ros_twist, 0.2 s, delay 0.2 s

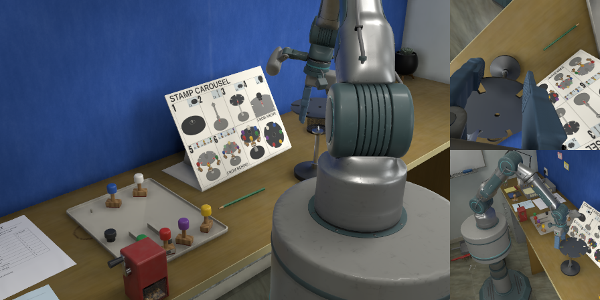R 494 -320 215, 12 11 -99, 75 65 16, 70. Base. Camera -465 636 755, 74 -52 -43, -58 -81 -1

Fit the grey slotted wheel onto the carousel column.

twist: {linear: {x: -0.006, y: 0.006, z: -0.029}, angular: {x: 0.00, y: 0.00, z: 0.00}}
gripper: {position: 0.060}
cmd_vel: {linear: {x: 0.000, y: 0.000}, angular: {z: 0.00}}
